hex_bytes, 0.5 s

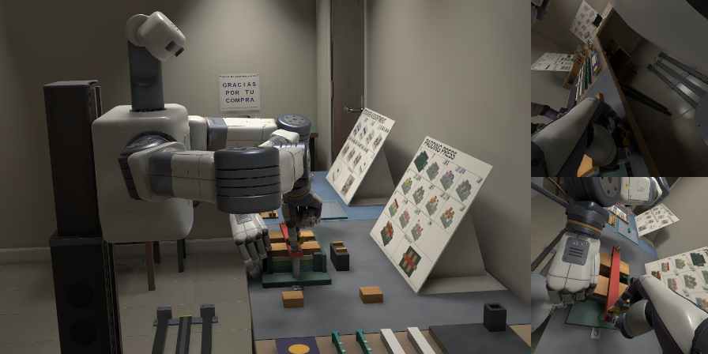R 52 429 1351, -1 100 0, 25 0 97, 6, tips 15 32 124, 16 60 126, 6 45 62, -10 43 56, -22 41 51. L -43 506 1390, 24 97 3, -12 0 99, 29, tips 15 -16 124, 15 -77 126, 6 -44 74, -10 -40 66, -22 -39 60. Base. Camera 1328, -1 21 98, 100 3 0

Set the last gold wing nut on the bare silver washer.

800800800800800800A6E7FD70380E7EF93C8058017F984C8037ED8338077E1832800800800800800800E548007BD7EF80684F7EF7FC8007E68017FF7E880A8007E5800800800
